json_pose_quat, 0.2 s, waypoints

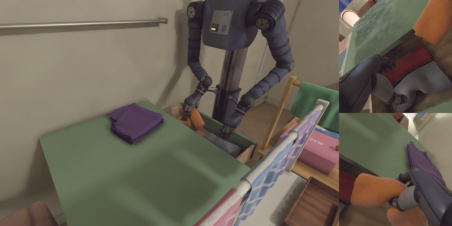R 311 27 854, 7 1 -100, 100 -6 7, 23, tips 15 29 125, 21 66 126, 4 67 125, -13 61 122, -27 63 109. L 230 241 803, -3 -6 -100, -100 0 3, 76, tips 15 -1 125, 21 -92 126, 4 -92 125, -13 -92 122, -28 -94 107. Base. Camera 1039 646 1441, -56 -64 -53, -76 65 3
{"right": {"position": [0.311, 0.027, 0.854], "rotation": [0.021, 0.726, 0.686, 0.028], "gripper": 0.023, "thumb": [0.015, 0.029, 0.125], "index": [0.021, 0.066, 0.126], "middle": [0.004, 0.067, 0.125], "ring": [-0.013, 0.061, 0.122], "little": [-0.027, 0.063, 0.109]}, "left": {"position": [0.230, 0.241, 0.803], "rotation": [0.032, 0.706, -0.707, 0.009], "gripper": 0.076, "thumb": [0.015, -0.001, 0.125], "index": [0.021, -0.092, 0.126], "middle": [0.004, -0.092, 0.125], "ring": [-0.013, -0.092, 0.122], "little": [-0.028, -0.094, 0.107]}, "base": [0.000, 0.000, 0.000]}

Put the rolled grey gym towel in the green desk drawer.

{"right": {"position": [0.310, 0.012, 0.817], "rotation": [0.027, 0.732, 0.680, 0.025], "gripper": 0.018, "thumb": [0.015, 0.031, 0.124], "index": [0.021, 0.065, 0.125], "middle": [0.004, 0.066, 0.125]}, "left": {"position": [0.230, 0.241, 0.802], "gripper": 0.075, "little": [-0.028, -0.094, 0.108]}}
